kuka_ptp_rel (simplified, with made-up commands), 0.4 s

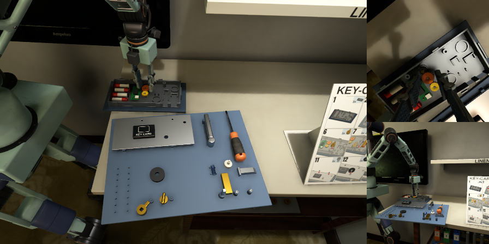R joints -5 42 57 121 -52 46 17, 289 322 51, 1 1 -100, 98 -20 1, 37. Torso joints 309. Base. Camera 506 -229 613, -7 59 -81, 99 16 3

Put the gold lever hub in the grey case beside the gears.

PTP_REL {A1 1.73, A2 -1.71, A3 2.14, A4 0.05, A5 2.24, A6 1.31, A7 -1.65}
GRIP(35.0)
